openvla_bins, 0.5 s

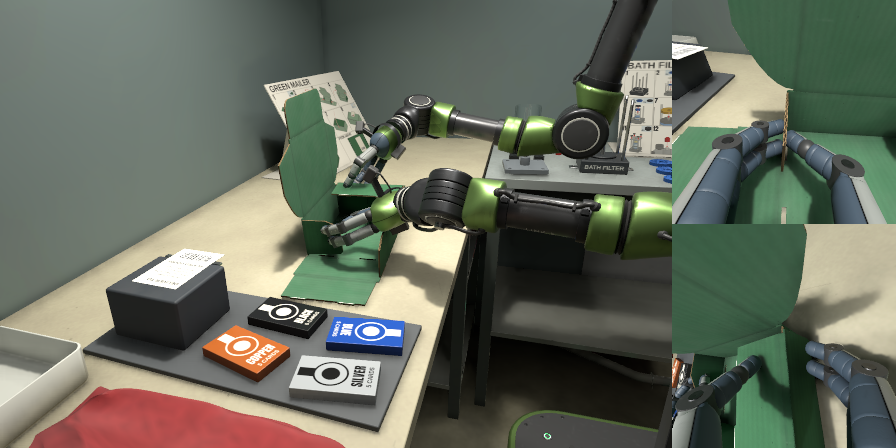R 38 -87 1080, -61 79 5, 26 14 96, 48, tips 0 -34 145, 12 32 147, -12 32 147. L -6 16 883, -86 35 38, 26 -33 90, 0, tips 0 8 143, 12 -6 146, -12 -6 144. Base. Camera 393, -4 -93 -37

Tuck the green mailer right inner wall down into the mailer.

128 137 130 151 128 120 85 128 128 128 128 123 128 128 124 128 129 129 129 126 129 123 0 128 128 128 128 128 128 128 128 128 128 128 128
